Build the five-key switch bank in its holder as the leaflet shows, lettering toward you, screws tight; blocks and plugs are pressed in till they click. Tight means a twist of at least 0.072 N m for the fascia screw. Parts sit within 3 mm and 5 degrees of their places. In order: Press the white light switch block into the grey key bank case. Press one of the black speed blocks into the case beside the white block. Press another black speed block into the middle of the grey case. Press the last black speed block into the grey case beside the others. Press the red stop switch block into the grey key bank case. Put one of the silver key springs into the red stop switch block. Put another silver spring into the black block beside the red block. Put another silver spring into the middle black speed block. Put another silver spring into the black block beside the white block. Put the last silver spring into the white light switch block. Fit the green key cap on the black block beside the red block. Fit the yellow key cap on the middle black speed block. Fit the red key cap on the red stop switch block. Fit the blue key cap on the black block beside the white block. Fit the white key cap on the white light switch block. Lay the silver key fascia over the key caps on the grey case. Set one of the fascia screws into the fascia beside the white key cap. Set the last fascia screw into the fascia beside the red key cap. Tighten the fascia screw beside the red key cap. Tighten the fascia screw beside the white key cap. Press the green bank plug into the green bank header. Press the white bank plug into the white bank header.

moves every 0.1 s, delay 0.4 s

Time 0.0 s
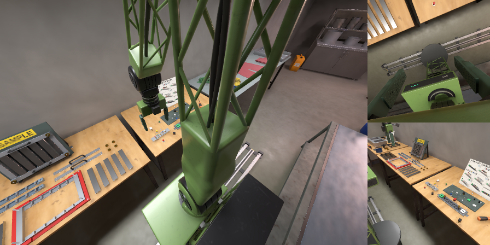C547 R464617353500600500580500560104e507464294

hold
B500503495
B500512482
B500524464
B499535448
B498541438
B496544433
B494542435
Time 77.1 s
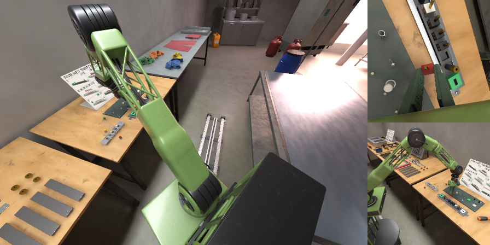C547 R396661448540590516585469458021e425521379

R509506496503494504500
R504503498501498502500
R501500499
hold
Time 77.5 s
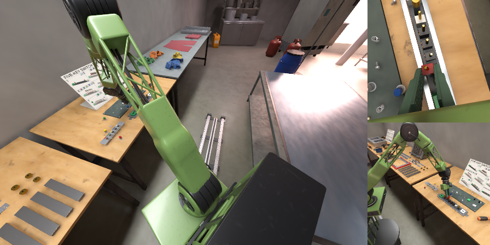C547 R404663446529588537593484467021e431513374

hold
R500501500
R500504501500500501500
R500505501
hold
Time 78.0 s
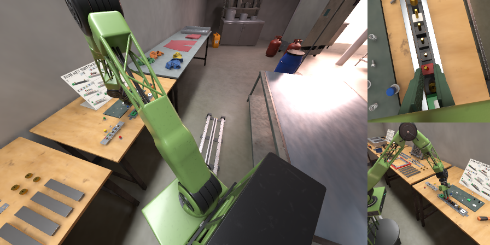C547 R406664445525589539595487470021e433511373

R500501501
R499501502
R499501503502500501500
R499501502505500502500
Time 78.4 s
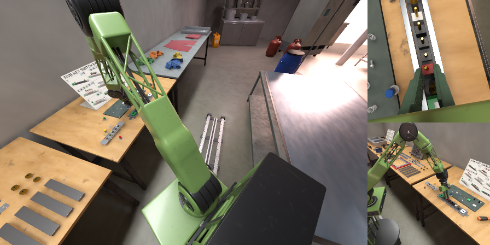C547 R406666445524589539595487470021e433512374

R500502501507500503500
R501503501509500503500
R501504500510500504500
R501505500508500503500
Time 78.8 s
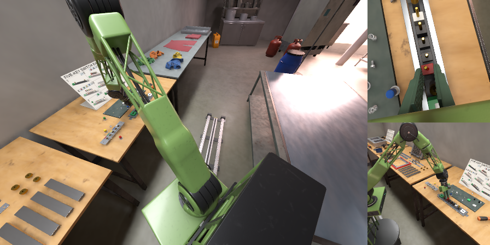C547 R405666446523588542595490470021e432512374

R501505500506500502500
R501505500504500502500
R501505501
R501507501
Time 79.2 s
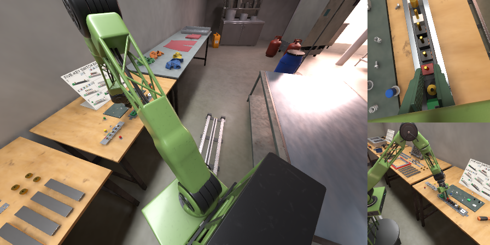C547 R406667446519583552595498469021e431512373

R501508502
R501508502
R501507502
R501505501
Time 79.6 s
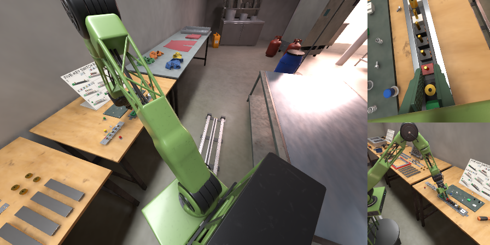C547 R406668446517581556595501469021e430513373

R501503500
R501501500
hold
hold
R500500500500500500500
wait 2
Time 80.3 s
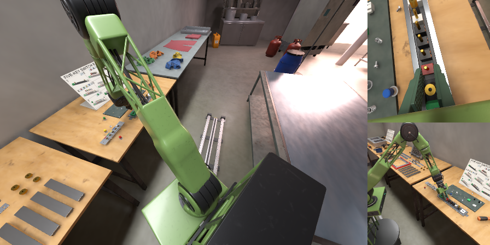C547 R406668446517581556595501470021e430513373

hold
R500500500500500500500
hold
hold
hold
R500500500500500500511
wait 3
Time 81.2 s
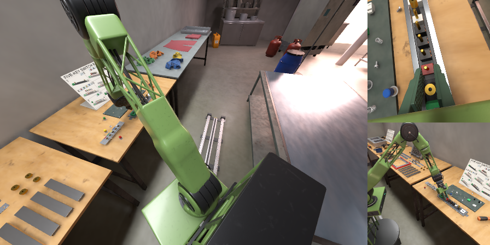C547 R406668446517580557595501470021e430513373

R500500500
R500496500499500500500
R500491499498501501500
R498483493497504502500
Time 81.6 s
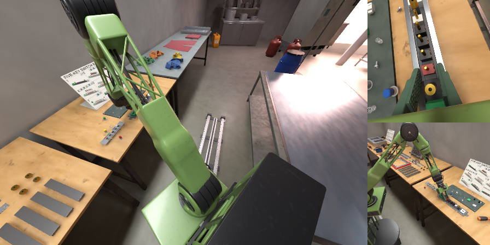C547 R406668446517580557595501470032e430513373

R495479486496508503500
R489483476494513504500
R485492468491516505500
R480498462490518507500
R476502458489520509500
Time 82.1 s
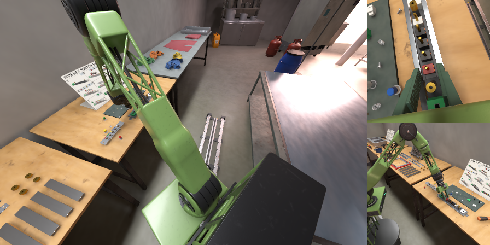C547 R406664444518582554594501467032e432510371

R470506455488520510500
R466508455487519510500
R463507455487517511500
R460508457488516511500
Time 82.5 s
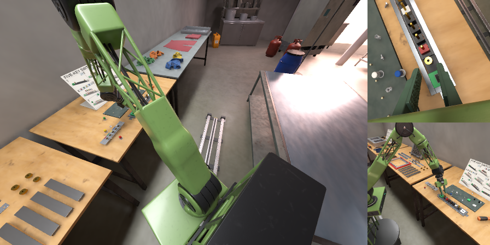C547 R399659432521589541585504447032e431506363

R461509460489516511500
R462513465489514511500
R467514472491511510500
R477512481494508507500
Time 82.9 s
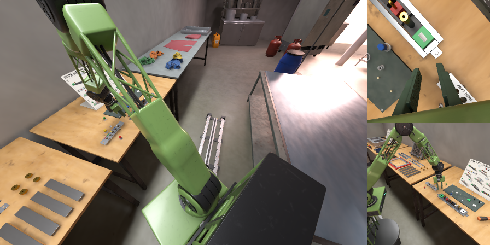C547 R383662411514598517564504423032e425506357

R487509488496505504500
hold
hold
R500500500
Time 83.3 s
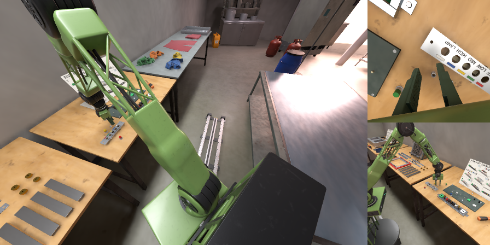C547 R370667398503600503549501413032e421509356

hold
hold
hold
R500500499
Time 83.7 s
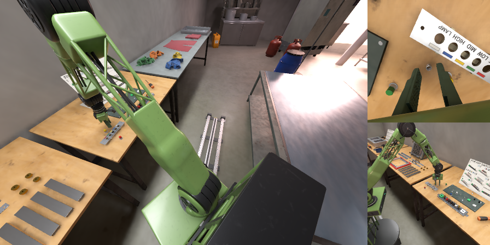C547 R366669395500600500546500411032e419510356

hold
hold
hold
R500503500500500500490
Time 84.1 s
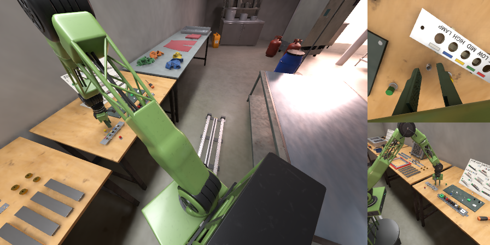C547 R366669395500600500546500411032e419510356

R500506500
R501510501
R501511501
R500510500
R500506500
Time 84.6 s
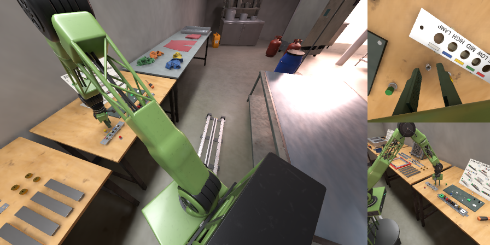C547 R366670395500600500546500411024e418511356

hold
R500501500
hold
hold
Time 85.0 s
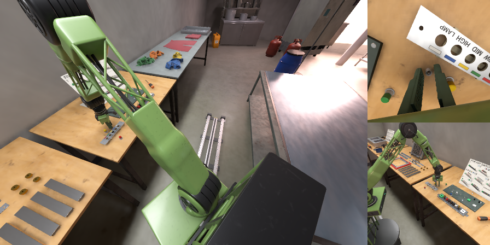C547 R367674395500600500546500411022e417513358

R500500500500500500486
hold
hold
hold
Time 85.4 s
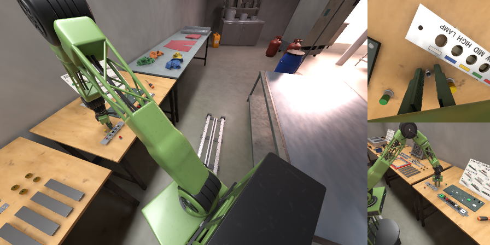C547 R367674395500600500546500411022e416513358

hold
hold
hold
hold
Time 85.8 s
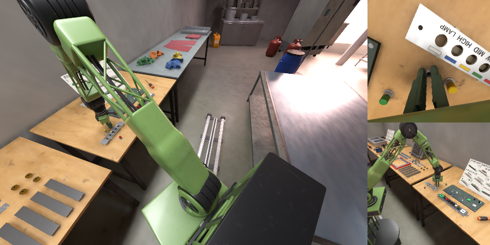C547 R366674395500600500546500411011e416513358

R500499501
R502496503500498500500
R505491505500496500500
R510483513500491500500
R516478521500486500500
R523478529500481500500
R528483534500478500500
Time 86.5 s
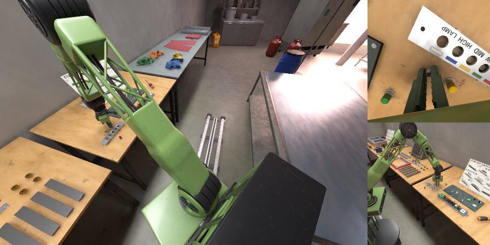C547 R367673396500600500547500412011e417513358

R530489539500476500500
R532493540500474500500
R532495541501473500500
R532496541501473500500
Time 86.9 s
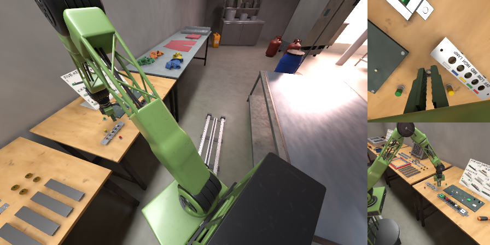C547 R375665406500600500566500425011e425508360

R532496541500473499500
R531497540500474499500
R529498537501476500500
R526499532501478500500
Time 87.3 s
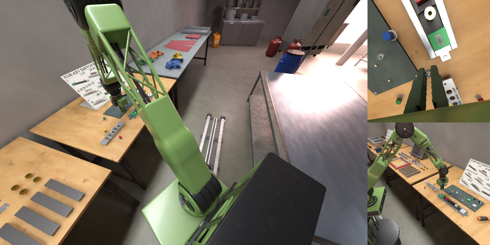C547 R388661423499600500590501455011e435507369

R519500524500484500500
R511501515500491500500
R504501506500496500500
R501501501
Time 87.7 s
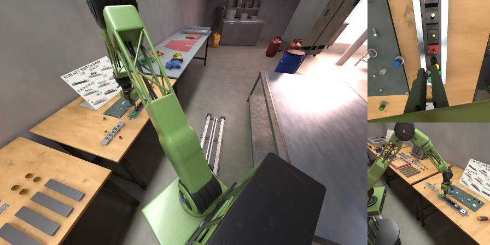C547 R401660439500600500600500491011e444508378

hold
hold
R500501500
R500503500
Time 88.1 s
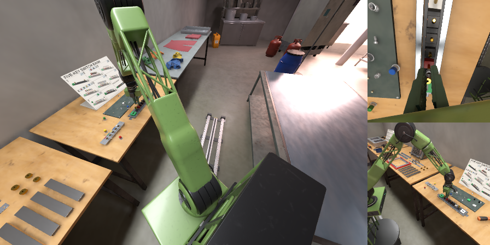C547 R405661444500600499600500504011e448509382

R500506500
R500509500
R500511500
R500510500
R500507500
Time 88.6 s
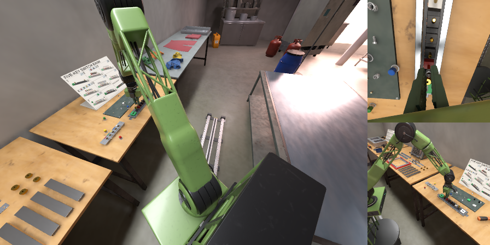C547 R405662444500600499600500504011e447510383

R500505500
hold
hold
hold
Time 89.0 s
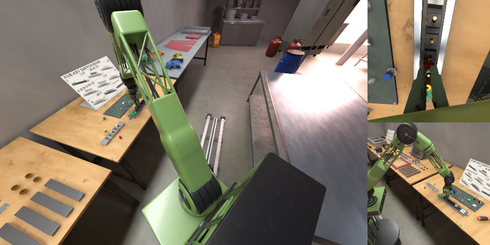C547 R405666444500600499600500504011e446512385

R500500500500500500511
hold
hold
hold
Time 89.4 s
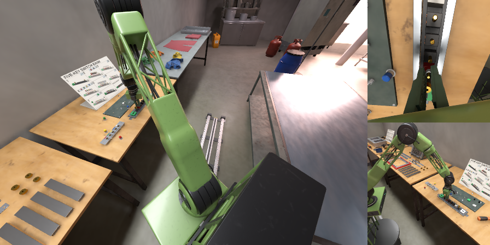C547 R405667444500600500600500504011e446512385

R500497500
R500493500
R497486500500501500500
R492480500500504500500
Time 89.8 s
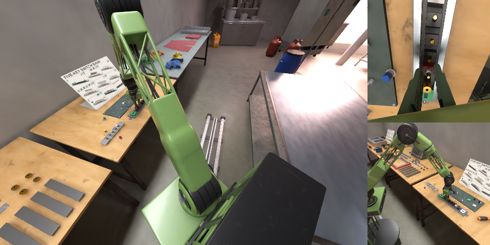C547 R405667444500600500600500504022e446512385

R481480499500510500500
R467488497500516500500
R455499496500521500500
R449506497500524500500
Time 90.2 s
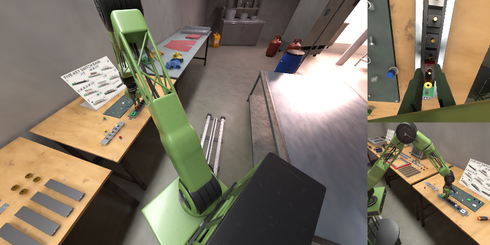C547 R405663444500600500600500502022e447511384

R450511497500525500500
R454517497500523500500
R464517497500518500500
R476515498500511500500
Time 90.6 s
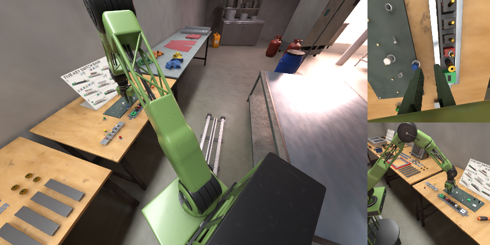C547 R390659443500600500597500477022e441511380

R488509499501506501500
R496505499
R499501500
hold
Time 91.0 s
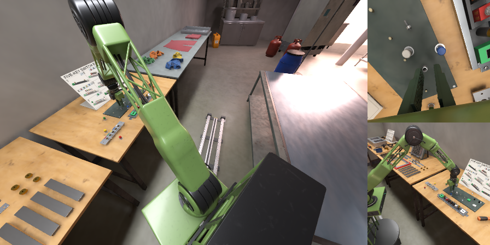C547 R372665442501600500586499449022e428520381

hold
R501502500
R501506500
R500510500
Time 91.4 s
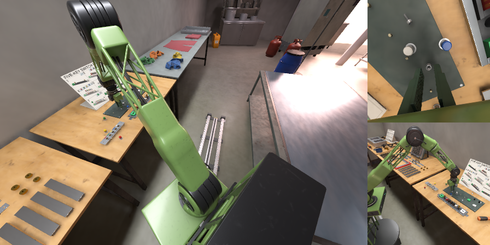C547 R370667442500600500584500446022e426522381

R500512500
R500509501
R501506501
hold
